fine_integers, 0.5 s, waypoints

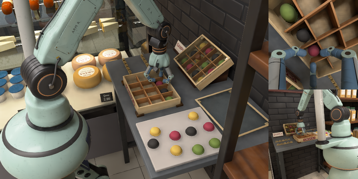R 432 160 25, 0 0 -100, -51 86 0, 39, tips 0 -28 132, 24 13 133, -23 13 132. Base. Camera 106 -757 732, 17 77 -61, 96 -27 -7
43210,15970,2523,8357,-30278,75,3883,0,-2794,13230,2423,1336,13262,-2327,1298,13237,0,0,0

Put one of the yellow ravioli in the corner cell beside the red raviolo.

40397,9294,4932,7699,-30490,67,4597,0,-3044,13225,2634,1441,13256,-2694,1534,13238,-20,13,0
